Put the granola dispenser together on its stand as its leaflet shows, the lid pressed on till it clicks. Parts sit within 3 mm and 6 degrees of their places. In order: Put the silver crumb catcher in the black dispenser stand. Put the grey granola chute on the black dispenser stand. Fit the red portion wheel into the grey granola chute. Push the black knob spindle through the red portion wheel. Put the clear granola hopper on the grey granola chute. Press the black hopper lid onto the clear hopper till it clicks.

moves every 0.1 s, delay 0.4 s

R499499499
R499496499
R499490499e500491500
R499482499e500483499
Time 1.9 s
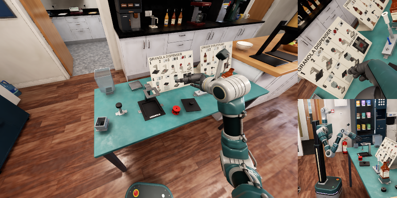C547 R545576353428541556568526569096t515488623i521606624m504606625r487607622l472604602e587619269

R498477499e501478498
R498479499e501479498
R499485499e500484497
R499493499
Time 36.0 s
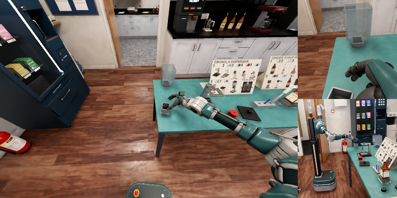C547 R537637364437576515524500597084t515497625i523596625m506596625r490540566l479539560e612590267

R497509500e497504501
R498504499e498502501
hold
hold
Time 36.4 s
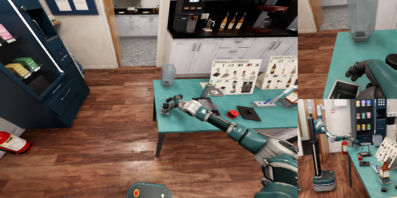C547 R534646364437577514524501597084t515497625i523596625m506596625r490540566l479539560e608595269

hold
Rt500504500i500494500m500495500
Rt500510500i500488500m500489500
Rt500510500i500487500m500488500
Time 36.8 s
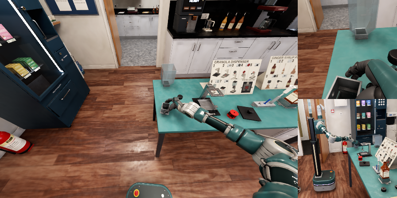C547 R533648364437577514524501597084t515497625i523596625m506596625r490540566l479539560e608596269

Rt500509500i500488500m500488500
R499500499i500495500m500490500
Rt500510500i500495500m500496499r500500498l500500499
Rt501525498i499490499m500492498r500500497l500500497
Rt502537494i499484498m500487496r500500497l501500497
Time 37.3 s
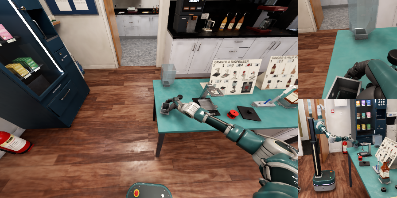C547 R533648364437577514524501597066t515505625i523585625m506587625r490540566l479539560e608596269

Rr500500497
Rt502536493i499481497m500483496r500500497l501501498
Rr500500497l500500498
Rr500500497l500500498
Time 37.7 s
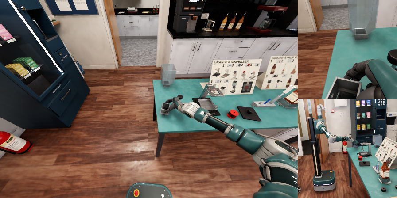C547 R533648364437577514524501597061t515506625i524583625m506583625r490540565l479539559e608596269

Rr500500497l500500498
R499495499
R499486499r500501498l500501498
R504474500501503500500
R514464501500508500500
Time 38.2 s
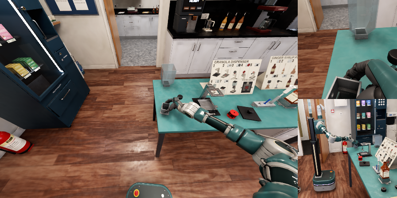C547 R533648364437577514524501597060t515508625i524582625m507583625r490540560l479540555e608596269

R524458502500513500500t504536493r499501498l500501499
R532456503500517500500e513483491
R536458503500519500500e513483490
R539460504500520500500r500502499l500501499e511484491
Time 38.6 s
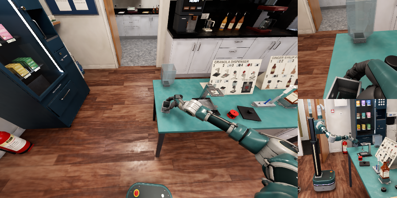C547 R535642364438577517527501596060t515508625i524582625m507583625r491541558l479541552e609594268

R541464505500520500500e509487492
R544467506500520500500e509485493
R547472506500519500500
R549475506500519500500
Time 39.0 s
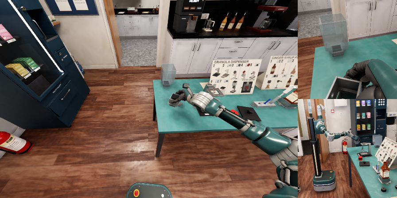C547 R549624367444577531549501587060t516508625i524583625m507583625r490541556l478541552e614588265

R551479507500519500500
R551481507500519500500
R552483507500519500500
R551484506500520500500
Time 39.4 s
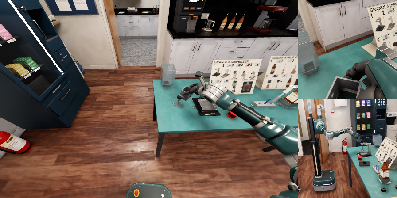C547 R568612370454576546571501570060t516508625i524583625m507583625r490543556l478542551e618582262

R550486505500520499500e500493504
R548488504500520499500e499495505
R546492503500520499500e498497506
R541496502500520500500e496500509
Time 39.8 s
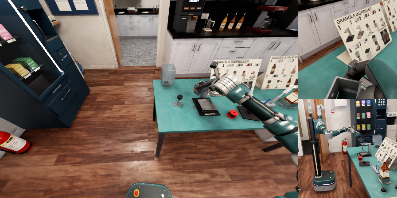C547 R590604374468576556588502548060t516508625i524583625m507583625r490543556l478542551e619579260

R530502501500518500500e495502510
R515508500500514500500
R503509499500509499500
hold
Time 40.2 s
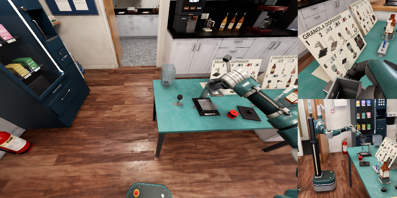C547 R611601376485577563598501522060t516508625i524583625m507583625r490543556l478542551e619577262

hold
R499499499
hold
R499500500
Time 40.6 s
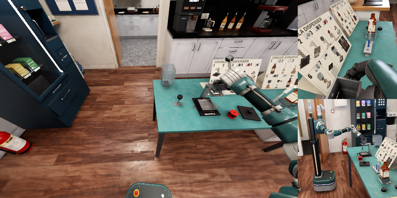C547 R618603377497577564600501504060t516508625i524583625m507583625r490543556l478542551e617578265

R499501500
R499503500
R499503500
R499503499
R498503499
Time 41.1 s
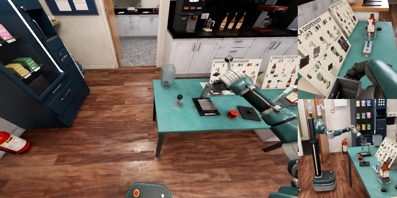C547 R618603377497577564600501504060t516508625i524583625m507583625r490543556l478542551e616578266

R499503499
R499504499
R499505499
R499505499
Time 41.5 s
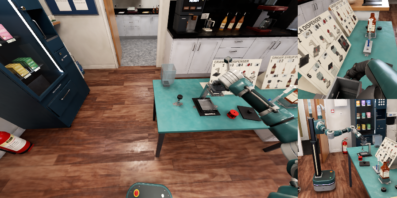C547 R618605377497577564600501504060t516508625i524583625m507583625r490543556l478542551e616579266

R499505499
R499505499
R499505499
R499505499
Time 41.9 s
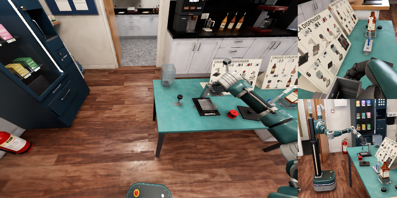C547 R618607377497577564600501504060t516508625i524583625m507583625r490543556l478542551e616580266

R499505498
R498505498
R499504499
R499504499
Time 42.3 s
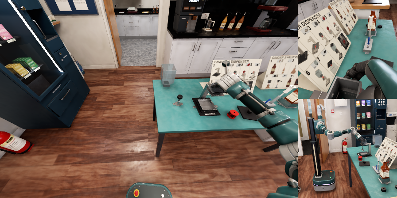C547 R618610377497577564600501504060t516508625i524583625m507583625r490543556l478542551e616581265

R499503499
R499503499
R499502499
hold
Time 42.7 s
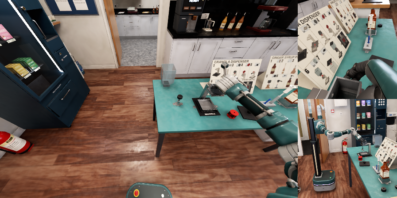C547 R618612377497577564600501504060t516508625i524583625m507583625r490543556l478542551e616582265

hold
Rt502519499i499490500m499491499
Rt499500500i499500500m500499500
Rt500499500i500501500m500501500
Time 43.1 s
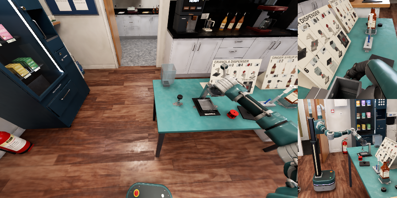C547 R618613377497576564600501504060t516508625i524583625m507583625r490543556l478542551e616582265

Rt500499500i500501500m500502500
Rt500499500i500502500m500502500
Rt500498500i500503500m500503500
Rt499493500i500508500m500508500r500498504l501498502
Rt499494500i500508500r500499504l500499502
Rt499497500r500498507l500499504
Rm499502500l500499503
